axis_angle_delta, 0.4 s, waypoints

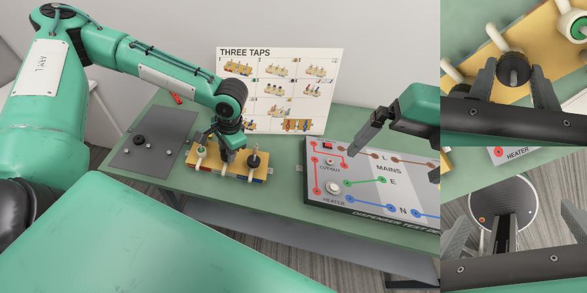R 395 -156 288, 0 0 -100, 0 -100 0, 110. L 434 156 75, -1 1 -100, 56 83 0, 41. Base. Head 25 52. Camera 123 31 542, 55 26 -79, 43 -90 0

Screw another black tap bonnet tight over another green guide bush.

right position: 0.0 0.0 0.0
left position: 0.1 0.1 0.0; rotation: -0.01 0.00 -1.00 24.4; gripper: 5.6
base: 0.0 0.0 0.0
